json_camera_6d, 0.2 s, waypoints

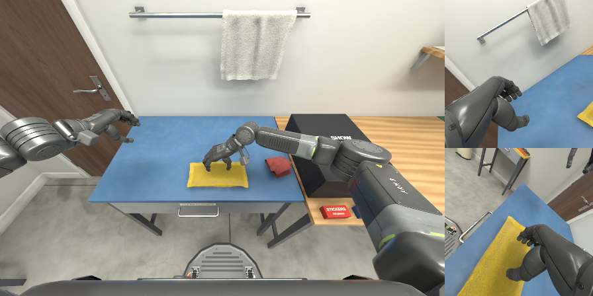R -17 88 647, 0 66 75, -100 0 -1, 69, tips 15 5 125, 21 89 125, 4 89 125, -13 89 122, -28 91 108. L -311 -58 514, 24 30 92, -15 95 -27, 46, tips 15 -16 125, 21 -77 126, 4 -78 126, -12 -78 122, -28 -80 110. Base. Head 0 48. Camera 773, 0 -66 -75
{"right": {"position": [-0.017, 0.088, 0.647], "rotation": [0.004, 0.749, -0.663, -1.000, 0.001, -0.005], "gripper": 0.069, "thumb": [0.015, 0.005, 0.125], "index": [0.021, 0.089, 0.125], "middle": [0.004, 0.089, 0.125], "ring": [-0.013, 0.089, 0.122], "little": [-0.028, 0.091, 0.108]}, "left": {"position": [-0.311, -0.058, 0.514], "rotation": [0.960, 0.070, -0.272, -0.147, 0.951, -0.273], "gripper": 0.046, "thumb": [0.015, -0.016, 0.125], "index": [0.021, -0.077, 0.126], "middle": [0.004, -0.078, 0.126], "ring": [-0.012, -0.078, 0.122], "little": [-0.028, -0.080, 0.110]}, "base": [0.000, 0.000, 0.000], "head": [-0.002, 0.838]}

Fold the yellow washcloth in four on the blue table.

{"right": {"position": [-0.021, 0.114, 0.676], "rotation": [0.004, 0.748, -0.663, -1.000, 0.001, -0.005], "gripper": 0.069, "thumb": [0.015, 0.006, 0.125], "index": [0.021, 0.089, 0.125], "middle": [0.004, 0.088, 0.125], "ring": [-0.013, 0.089, 0.122], "little": [-0.028, 0.091, 0.108]}, "left": {"position": [-0.311, -0.058, 0.515], "rotation": [0.960, 0.070, -0.272, -0.147, 0.951, -0.273], "gripper": 0.046, "thumb": [0.015, -0.016, 0.125], "index": [0.021, -0.078, 0.126], "middle": [0.004, -0.078, 0.126], "ring": [-0.012, -0.078, 0.122], "little": [-0.028, -0.080, 0.110]}, "base": [0.000, 0.000, 0.000], "head": [-0.002, 0.833]}
